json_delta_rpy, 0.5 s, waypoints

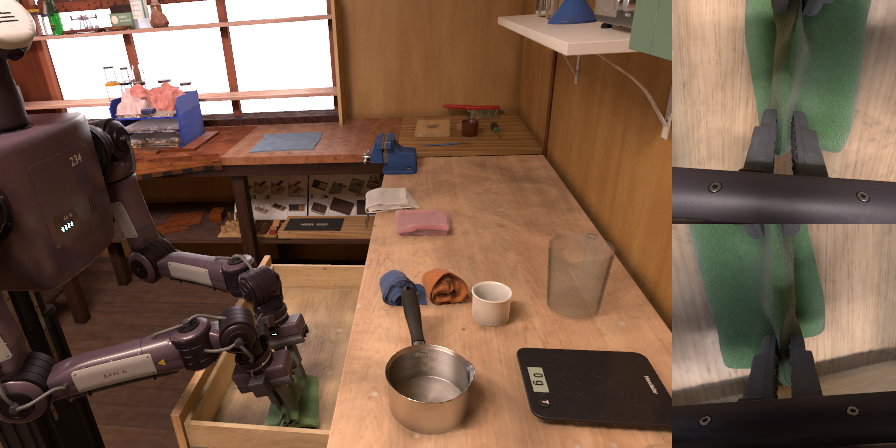R 503 -64 785, 29 11 -95, 96 -2 29, 9. L 505 28 788, 28 -13 -95, -96 2 -29, 11. Base. Camera 746 -791 1514, -14 90 -42, 99 12 -7

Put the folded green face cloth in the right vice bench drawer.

{"right": {"position": {"x": 40.7, "y": 0.1, "z": 80.0}, "rotation": {"roll": 0.0, "pitch": -13.9, "yaw": 0.1}, "grip": 0.05}, "left": {"position": {"x": 40.4, "y": 0.0, "z": 79.3}, "rotation": {"roll": -0.6, "pitch": -14.1, "yaw": -0.1}, "grip": 0.06}, "base": {"forward": 0.0, "left": 0.1, "turn_left": 0.0}}
